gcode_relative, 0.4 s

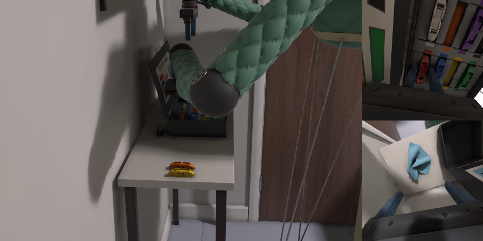R 644 -450 255, 0 0 -100, 0 100 0, 110. L 586 25 59, 1 0 -100, -99 -10 -1, 28. Base. Camera 274 1470 593, 20 -91 -35, -98 -21 -2

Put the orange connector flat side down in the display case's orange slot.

T1 G91 G1 X-0.3 Y-0.3 Z0.0
T2 G91 G1 X-4.0 Y9.8 Z33.1 A0.1 B0.1 C2.0 S28.0
